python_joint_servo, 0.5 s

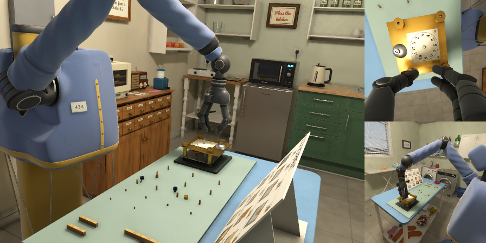R joints 136 -7 -116 98 -51 41 25, 608 266 132, 0 -1 -100, -100 9 0, 30, tips 0 -27 177, 15 26 178, -15 26 178. Torso joints 455. Base. Camera 1141 -782 472, -53 81 -26, 82 57 8
arm.servo_j([2.382, -0.129, -2.020, 1.717, -0.890, 0.716, 0.431])
arm.gripper.move(0.030)
arm.move_thumb(0.000, -0.027, 0.177)
arm.move_index(0.015, 0.026, 0.178)
arm.move_middle(-0.015, 0.026, 0.178)
torso.move(0.455)
base.move(0.000, 0.000, 0.000)

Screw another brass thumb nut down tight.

arm.servo_j([2.493, -0.164, -2.123, 1.770, -0.668, 0.758, -0.390])
